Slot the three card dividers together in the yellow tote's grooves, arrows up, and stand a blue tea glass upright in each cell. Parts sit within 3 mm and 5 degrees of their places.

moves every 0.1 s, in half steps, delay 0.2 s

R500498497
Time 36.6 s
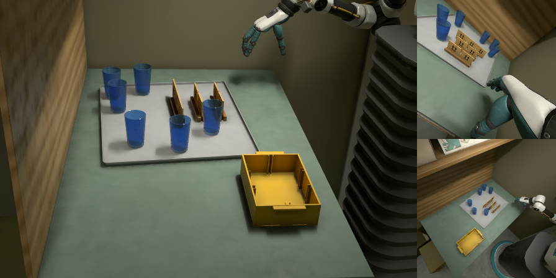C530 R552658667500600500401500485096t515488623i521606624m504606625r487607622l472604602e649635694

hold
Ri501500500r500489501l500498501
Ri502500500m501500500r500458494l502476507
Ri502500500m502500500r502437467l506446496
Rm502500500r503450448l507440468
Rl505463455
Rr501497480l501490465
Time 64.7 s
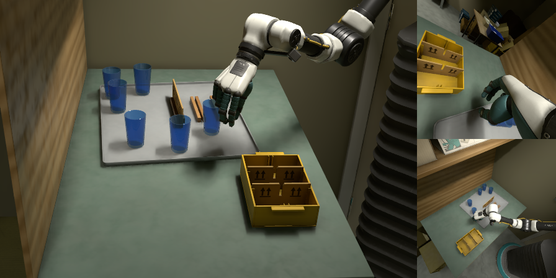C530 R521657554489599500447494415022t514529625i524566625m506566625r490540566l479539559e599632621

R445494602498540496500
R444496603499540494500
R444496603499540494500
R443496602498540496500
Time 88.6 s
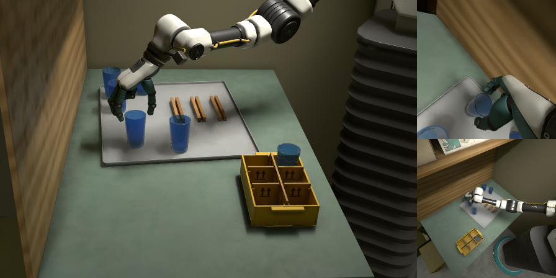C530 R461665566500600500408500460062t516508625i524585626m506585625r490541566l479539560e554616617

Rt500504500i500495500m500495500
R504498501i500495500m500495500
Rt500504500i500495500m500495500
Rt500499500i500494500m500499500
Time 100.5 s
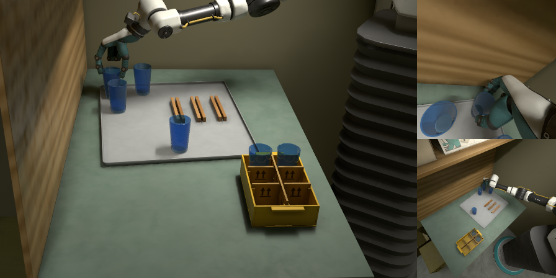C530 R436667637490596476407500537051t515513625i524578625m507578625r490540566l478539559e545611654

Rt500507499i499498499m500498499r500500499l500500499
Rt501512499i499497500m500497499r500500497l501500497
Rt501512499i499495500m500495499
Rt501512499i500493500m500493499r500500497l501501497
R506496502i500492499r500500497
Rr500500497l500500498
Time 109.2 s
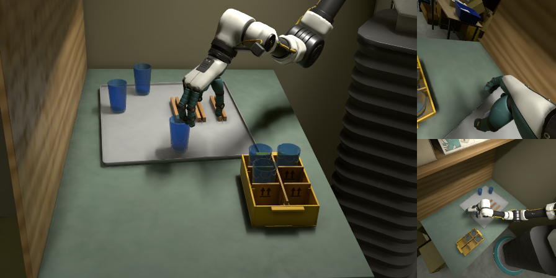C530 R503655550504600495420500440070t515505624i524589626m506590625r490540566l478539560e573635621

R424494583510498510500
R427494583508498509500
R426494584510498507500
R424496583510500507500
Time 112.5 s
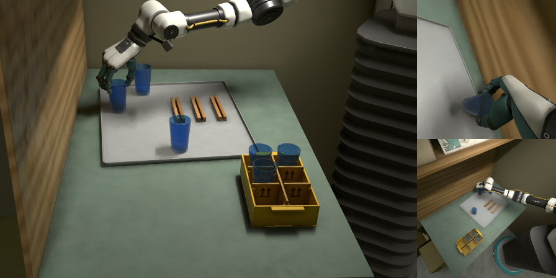C530 R444667614484597520422500437049t515513625i524575626m506577625r490540566l478539560e546613645

Rr500500497l501500497
R507494500t501512498i500493499m500493498r500500497
Rr500500497l501500498
Rr500500497l500500498
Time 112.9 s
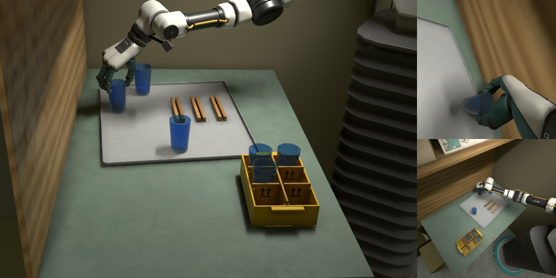C530 R444667614484597520422500437046t515515625i524576625m506577625r490540563l479539557e546613645

hold
Rm500494499r500500497l500500498
hold
R504484501r500501498l500501498
R504464501
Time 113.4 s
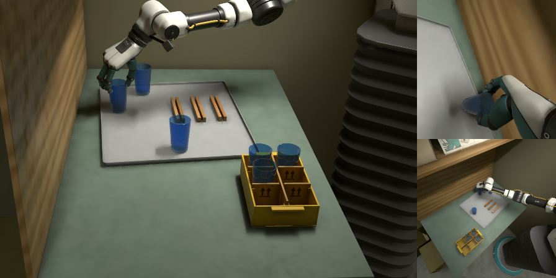C530 R444667614484597520422500437046t515515624i524575625m506576625r490540558l479540554e546614646

R508438496499494502500
R517414488500484500500r499501499l500501498
R535406471500476500500
R555414451500472500500
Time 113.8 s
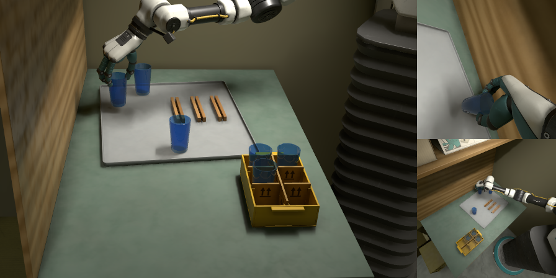C530 R444660613483597519424499435046t515515624i524575625m506576625r490541557l479541552e545613649

R572434434500470500500r500502499
R581450423500468500500
R584468418498468499500
R587478415498468499500
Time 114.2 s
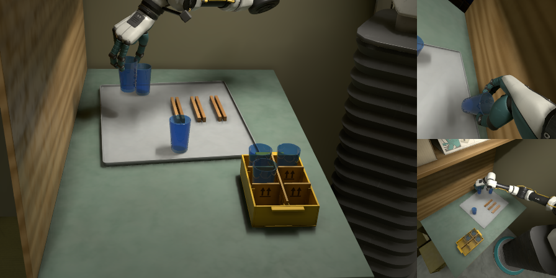C530 R457644601478596516440500420046t515515624i524575625m506576625r490543556l478541551e545610659

R588488414500470497500
R588492414501470498500
R586492412500470500500
R588494414500470500500
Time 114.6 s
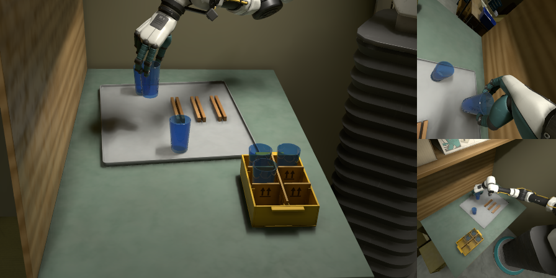C530 R471642586477597511455500411046t515515624i524575625m506576625r490543556l478541551e547614658

R587494415498470499500
R587494415498468499500
R584494416500470500500
R587494415500470500500
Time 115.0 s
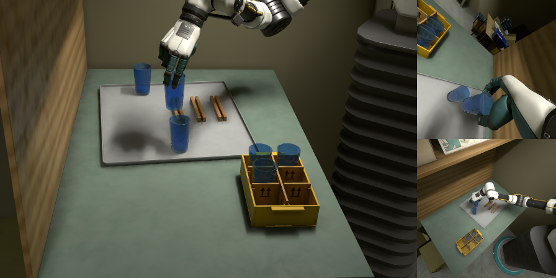C530 R488641569475597506475500403046t515515624i524575625m506576625r490543556l478541551e552622647

R587494415500470500500
R587494415500468500500
R587494415500470500500
R586494417500470500500
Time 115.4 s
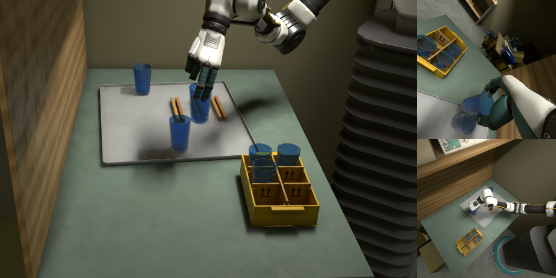C530 R507641549474596500499500400046t515515624i524575625m506576625r490543556l478541551e563630626

R586494417500470500500
R586494417500470500500
R586494417500470500500
R586494417500470500500
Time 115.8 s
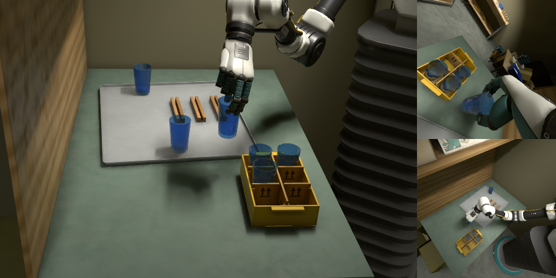C530 R521640534474596496517500401046t515515624i524575625m506576625r490543556l478541551e572631613

R586494417500470500500
R586494417498470499500
R586496417498470499500
R586498417500470500500
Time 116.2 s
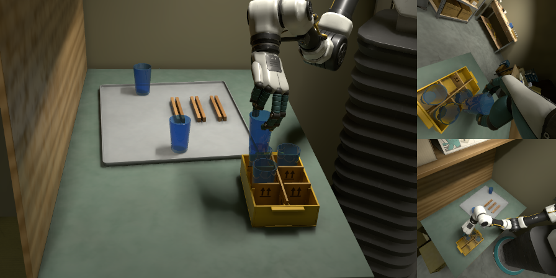C530 R538640517476597491537500407046t515515624i524575625m506576625r490543556l478541551e583628597

R580504425499474502500
R566508437499480502500
R546510459500488500500
R523502480
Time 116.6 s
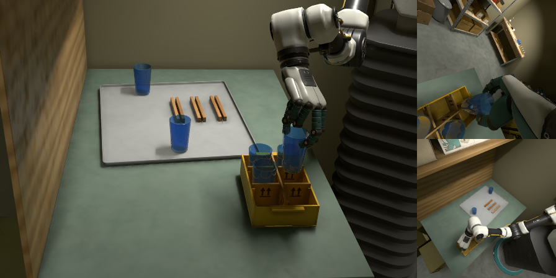C530 R555642499478596486555500417046t515515624i524575625m506576625r490543556l478541551e594621584

hold
hold
hold
hold
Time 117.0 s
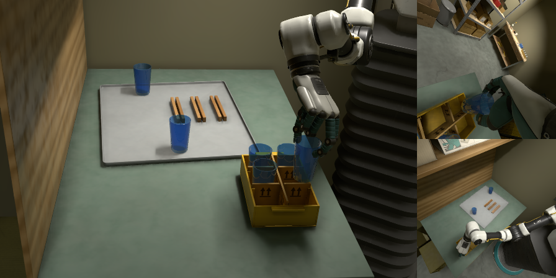C530 R558642497479597485557500418046t515515624i524575625m506576625r490543556l478541551e596619582

hold
hold
R502498501
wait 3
R503522502499498502500
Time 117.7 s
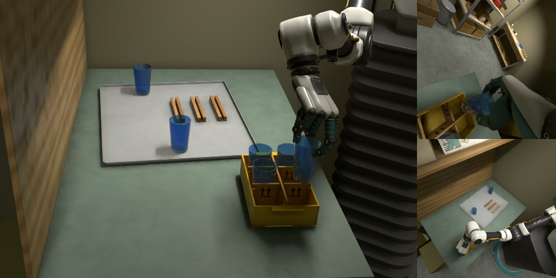C530 R558643497479597485557500418046t515515624i524575625m506576625r490543556l478541551e596619582

R505550504
R504572505
R503574502
R502568501
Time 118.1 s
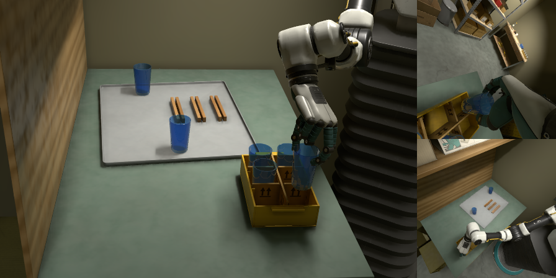C530 R558649497478596485558500418046t515515624i524575625m506576625r490543556l478541551e596621584

R503554500
R504540501
R504530501
R502520501
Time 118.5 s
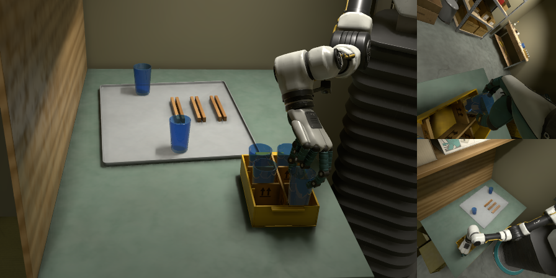C530 R558663497478596485558500418046t515515624i524575625m506576625r490543556l478541551e596624586

R502514501t501509499i499495499m500495499
R503506500t500503500i500498500m500498500
R504502501t500499500i500501500m500501500
Rt500497500i500503500m500503500
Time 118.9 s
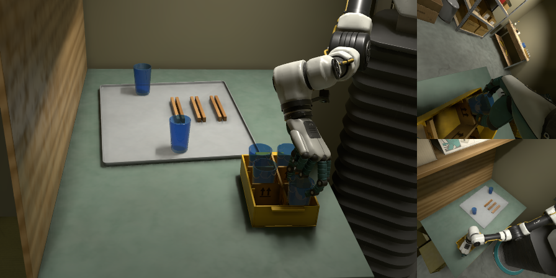C530 R558667497478596485558500418046t515515624i524576625m506576625r490543556l478541551e596625587

Rt500496500i500505500m500505500
Rt500493500i500509500m500509500r500498503l500500503
Rt500496500m500507500l500499503
Rm500504500r500498507l501498506
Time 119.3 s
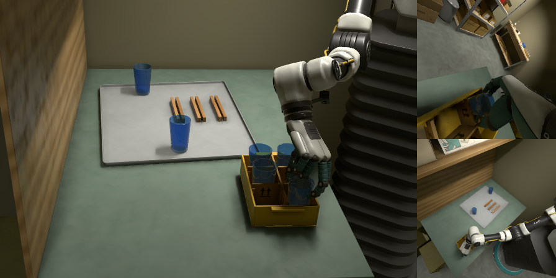C530 R558668497478596485558500418054t515511624i524580625m506581625r490543556l478541551e597625587

Rr500500504l500499504
R502486501i499500500r500500503l500500503
R503468500r500500502l500500502
R494448508t500497500i500504500m500503500r500500502
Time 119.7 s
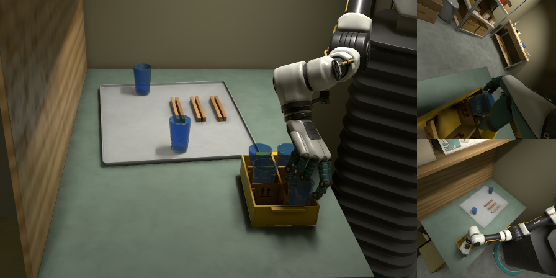C530 R558667497478596485558500418063t515508624i524586625m506586625r490541562l478540557e597625587

R476436525r500500502
R454444548500498500500i500503500r500500502l501500501
R435464566
R422482579t500499500r500499501
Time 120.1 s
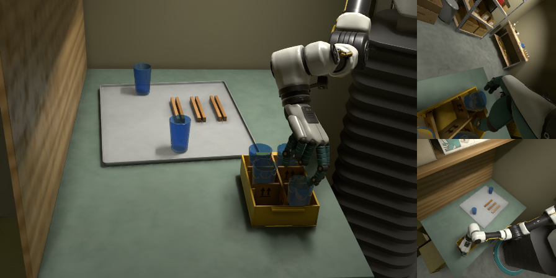C530 R555658500478596484558500419069t515505624i524589625m506589625r490541565l478540558e595625588

R417492583500498500500l500500501
R418492581
R420494582501498498500
R421494581501498498500
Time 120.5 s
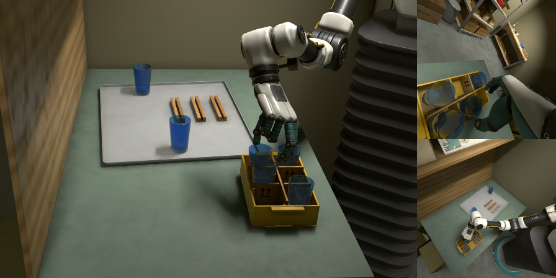C530 R539655516478596484559500419070t515504624i524589625m506589625r490540566l479539559e584628597

R418496581
R418496581500498500500
R417496583500498500500
R420494582
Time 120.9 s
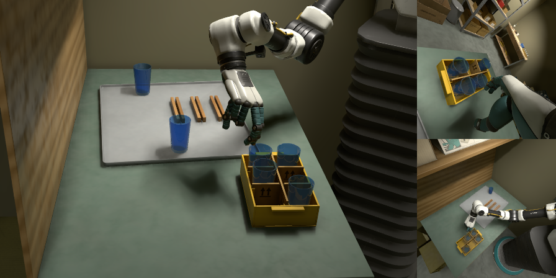C530 R522655532479597484560500420070t515504624i524589625m506589625r490540566l479539560e570628610

R420494582500498500500
R421498581
R418502581502498501500
R427508573502498501500
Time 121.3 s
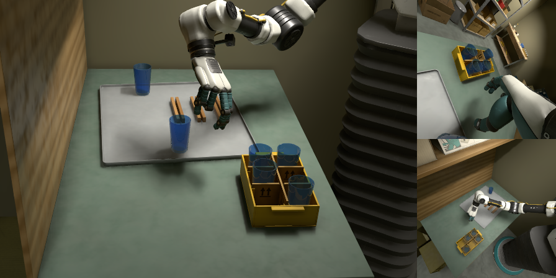C530 R505654548480597484561500421070t515504624i524589625m506589625r490540566l479539560e557623623

R444518558500498500500
R465518536
R487510518
hold
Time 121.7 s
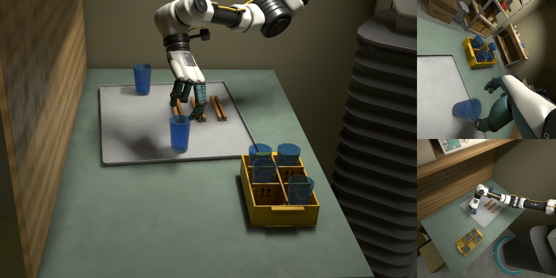C530 R492658561480597484562500422070t515504624i524589625m506589625r490540566l479539560e550617630

R504496501
hold
R503498502
R503510502
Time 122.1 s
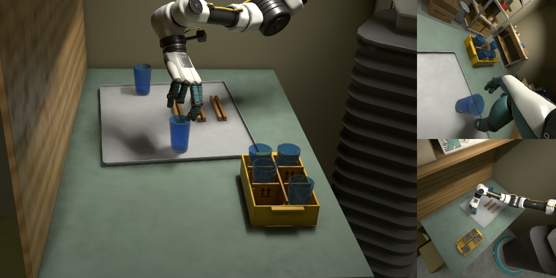C530 R490658562480597484562500422070t515504624i524589625m506589625r490540566l479539560e549616630

R503522502502500501500t500506500i500495500m500495500
R503532502
R503532502i500495500m500495500
R504524501t500505500i500495500m500495500
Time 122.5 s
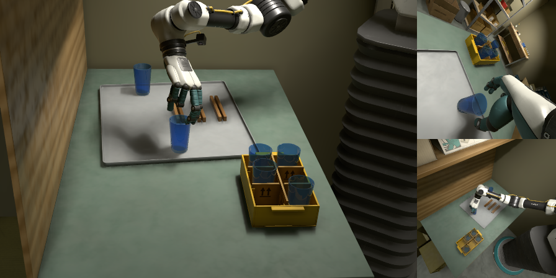C530 R490663563480597484562501422062t515508624i524586625m506585625r490540566l479539560e549616630

R504514501t500505500i500495500m500495500
R504506501i500495500m500495500
Rt500504500i500495500m500495500
Rt500504500i500495500m500495500
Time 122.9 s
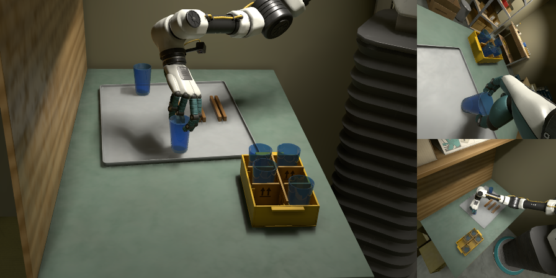C530 R490667563480597484562500422052t515513624i524580625m506580625r490540566l479539560e550617629

Rt500499500i500495500m500500499
R502498501t500503500i500499500m500499500
Rt500509499i500498499m500497499r500500498l500500498
Rt501514498i499496499m500494499r500500497
R504496501t501512499r500500497l501500497
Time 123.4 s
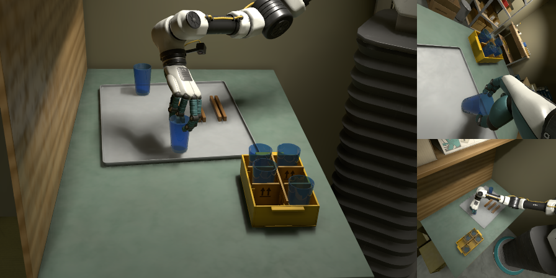C530 R490667563479597484562501422049t515513624i524576626m506578625r490540566l479539560e550617629

Rt501512499i499494500m500493499r500500497
Rr500500497l501501498
R504486501r500500497l501500498
R503468502i500494499r500500497l500500498
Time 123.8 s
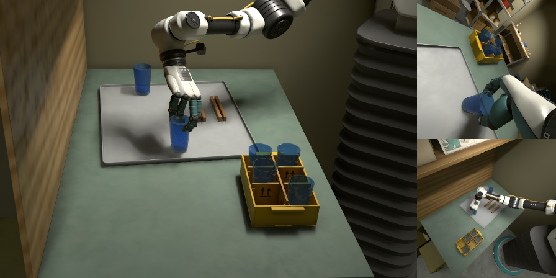C530 R490667563479597484562501422046t515515624i523577625m506577625r490540563l479540557e550617629

R506442499500498500500
R508418496500496500500r500501497l500500498
R524406485500496500500
R541404473500494500500l500501498
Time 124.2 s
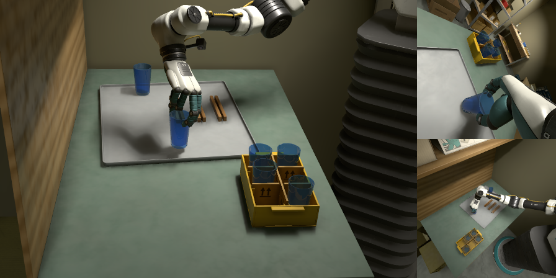C530 R491661563480597484563501422046t515515624i524576625m506576625r490540559l479540554e549616630

R563422457500494500500
R579444445498494499500r499501499l500501499
R589468439498494499500
R592482434500492500500
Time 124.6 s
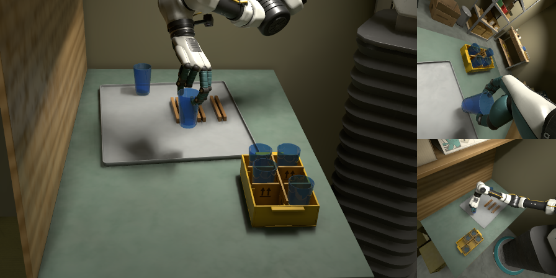C530 R497645558480597483566501425046t515515624i524576625m506576625r490541557l478541552e549616630

R592490434500492500500r500502499l500501499
R592492434501494498500
R595492434500494497500
R595490434500494500500
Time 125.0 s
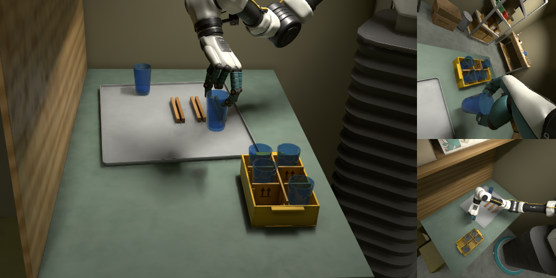C530 R517641543481597482570500428046t515515624i524576625m506576625r490542556l478542551e559623618

R595490434500492500500
R595490434500492500500
R592494434500494500500
R594496433500494500500
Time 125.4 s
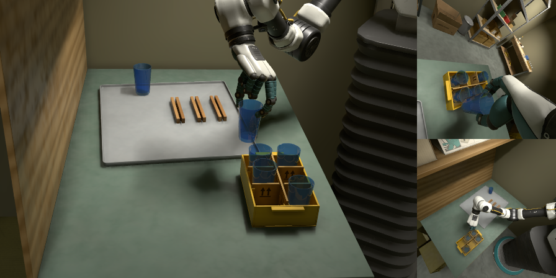C530 R533640531482597482572500431046t515515624i524576625m506576625r490543556l478542551e569626608

R585502441500494500500
R571508453
R546510469499498502500
R522506487
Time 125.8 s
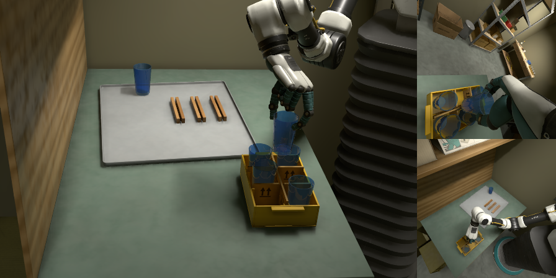C530 R551640518483597481575500434046t515515624i524576625m506576625r490543556l478542551e584627595

R507498498
R502496501498500499500
hold
hold
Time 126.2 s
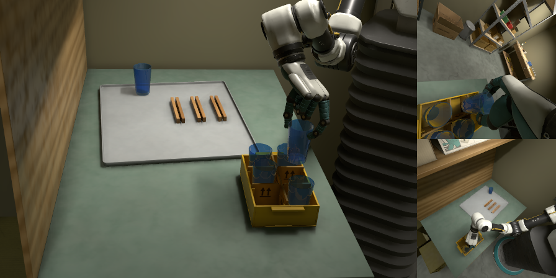C530 R557642514483597481576500435046t515515624i524576625m506576625r490543556l478542551e589627592

R503524500
R503552500
R503574502
R500576503
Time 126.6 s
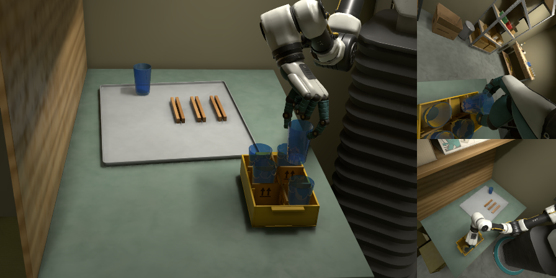C530 R556643514484597480576499435046t515515624i524576625m506576625r490543556l478542551e589627593

R502570501
R503558502
R504540501
R503530502
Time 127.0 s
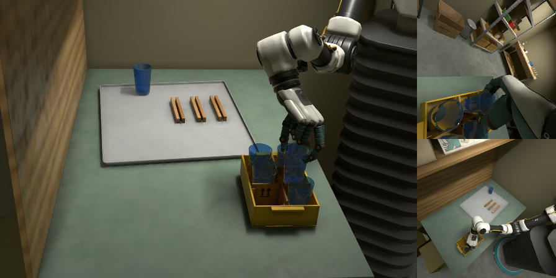C530 R556659514484597480576499435046t515515624i524576625m506576625r490543556l478542551e591631596

R502520501
R502514501t501509499i499496500m500495499
R503506500t500503500i500499500m500498500
R503502500t500499500i500501500m500501500
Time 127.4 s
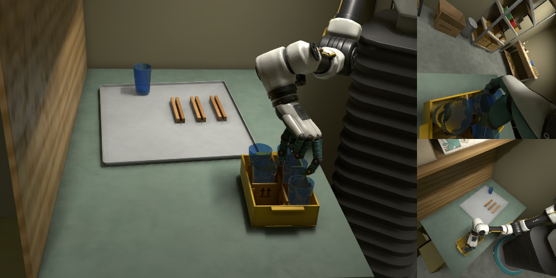C530 R556667514484597480576499435046t515515624i524576625m506576625r490543556l478542551e591632598

Rt500497500i500503500m500503500
Rt500495500i500505500m500505500
R502498501t500492500i500508500m500509500r500498504l500498503
Rt500495500m500507500r500499504l500499503
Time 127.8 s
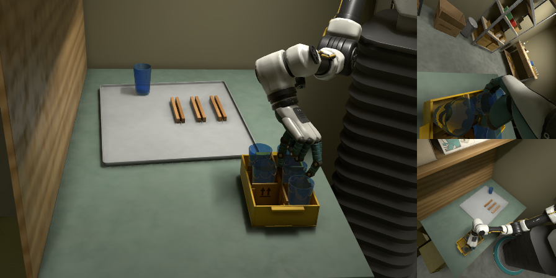C530 R556668514484597480576499435050t515513625i524578626m506578626r490543556l478542551e592632598

Rt500498500r500498507l501498505
R504484501r500500504l501499503
R504466501r500500503
R498450506500508500500t500497500i500503500m500503500r500500502l500500502
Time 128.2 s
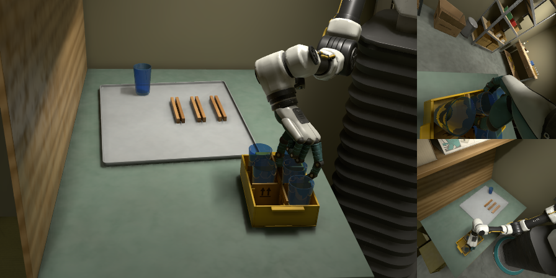C530 R556668514484597480576499435064t515507625i524586626m506586626r490541562l478540555e592632598

R490448517502518501500r500500502
R479456534503530500500i500503500r500500502l500500502
R471468545501536498500
R465482553502540497500r500499501l501500501
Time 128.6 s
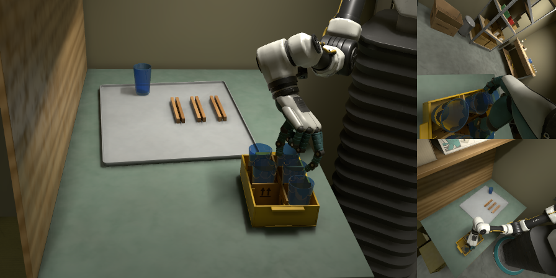C530 R555661515482597481572500431068t515505625i524588626m506589626r490541564l478540557e591632598

R461488555502542497500r500499501l501500501
R461490555502542497500
R461492555501542498500
R462494554501540498500
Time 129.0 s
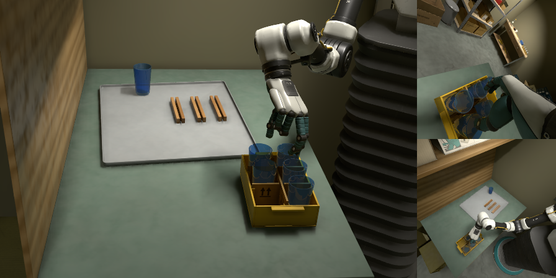C530 R547656527480597489548500412070t515504625i524589626m506589626r490540566l479540559e589638609

R462494557501540498500
R461494555500540497500
R461496555500542497500
R461496555501542498500
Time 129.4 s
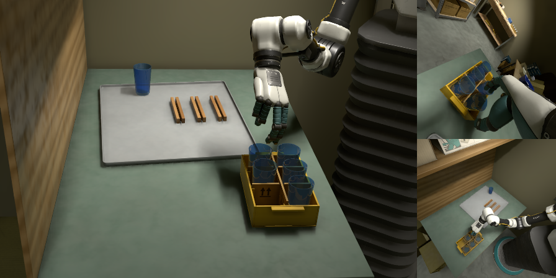C530 R540655537479598494525499403070t515504625i524589626m506589626r490540566l479540559e587641617

R462496557502542497500
R461496555500540497500
R461496555500540497500
R459496557500542497500
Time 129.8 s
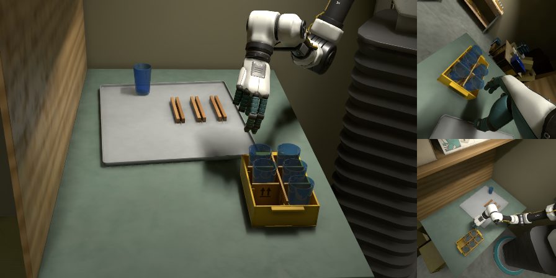C530 R531655548481598500496500400070t515504625i524589626m506589626r490540566l479540559e583642627

R461496555500542497500
R461496555500542497500
R461498555500540497500
R459496554498540499500
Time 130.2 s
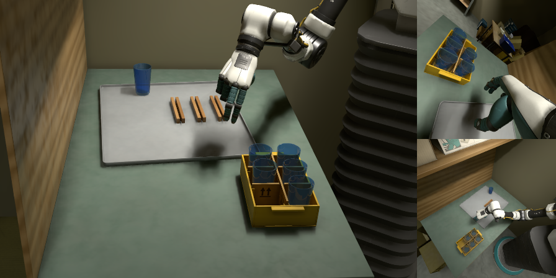C530 R522655561484599505465499406070t515504625i524589626m506589626r490540566l479540559e577641641

R458496556498542499500
R459496557500542497500
R459496557500542497500
R461496555498542499500
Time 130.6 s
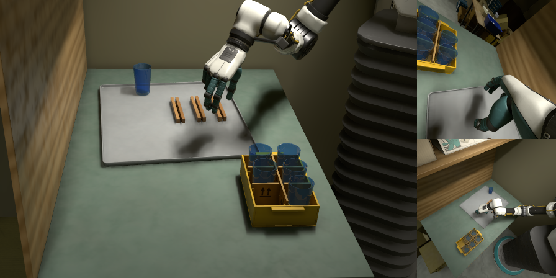C530 R514655571487599508443499418070t515504625i524589626m506589626r490540566l479540559e573639649

R461496555498542499500
R461496555497542498500
R459496557497540498500
R459496557498540499500
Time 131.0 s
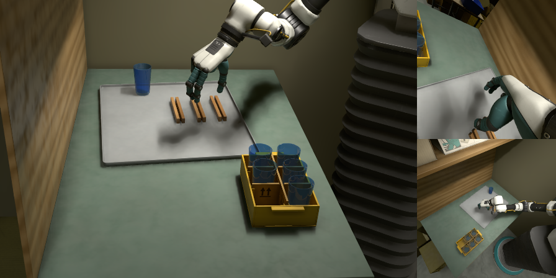C530 R506655582492599509422499438070t515504625i524589626m506589626r490540566l479540559e567634658

R459496557498540499500
R459496554497542500500
R461496555497542500500
R461496555497542500500
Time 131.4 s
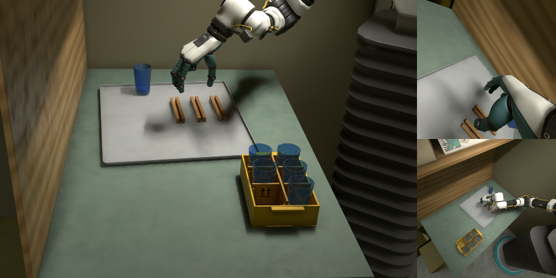C530 R497655595496600509406500465070t515504625i524589626m506589626r490540566l479540559e560625669

R461496555497542500500
R459496557497542500500
R459496557497540500500
R459498557497540500500
